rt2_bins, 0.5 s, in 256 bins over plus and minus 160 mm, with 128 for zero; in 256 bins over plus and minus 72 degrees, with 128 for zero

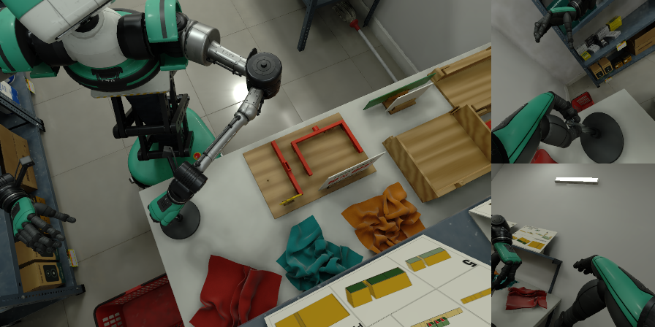R 562 -96 1044, 42 74 -52, 54 26 80, 96, tips 15 -12 123, 21 106 124, 4 106 125, -13 107 122, -28 104 102. L 520 152 958, 1 0 -100, -45 90 0, 6, tips 17 -37 124, 23 -56 125, 6 -60 125, -10 -43 56, -22 -42 51. Base. Camera 687 364 1791, -33 3 -94, 9 100 0

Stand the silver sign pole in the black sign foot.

0 128 128 128 128 128 128 0 128 128 128 128 128 128 128 128 128 128 128 128 128 128 128 129 131 129 127 127 29 255 128 128 128 128 128 128 128 128 128 128 128 128 128 128 128 128 128 128
